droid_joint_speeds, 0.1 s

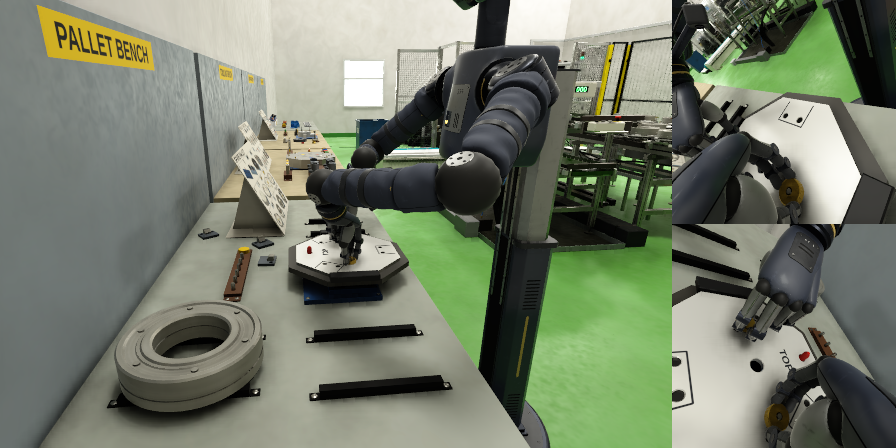R joints 43 30 -76 118 26 -68 39, 408 11 78, 0 0 -100, 72 70 0, 21, tips 16 29 124, 26 64 125, 7 65 125, -10 40 63, -21 40 56. L joints 54 49 -75 101 101 -70 -77, 405 152 78, 0 0 -100, 48 88 0, 20, tips 15 -30 124, 24 -66 125, 5 -64 124, -10 -40 62, -21 -40 56. Torso joints 809. Base. Camera 496 1029 463, -6 -94 -32, -100 7 0

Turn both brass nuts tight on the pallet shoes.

[-0.27, -0.23, 0.11, 0.09, -0.71, -0.69, 0.89, 0.94, 0.000, 0.000, 0.000, 0.000, 0.000, 0.000, 0.000, 0.000, 0.000, 0.000, 0.000, 0.000, 0.000, 0.000, 0.000, 0.37, -0.38, -0.33, -0.40, 0.24, -0.73, -1.14, 0.94, 0.000, 0.000, 0.000, 0.000, 0.000, 0.000, 0.000, 0.000, 0.000, 0.000, 0.001, -0.014, -0.001, -0.010, -0.009, 0.000, 0.000, 0.000, 0.00]
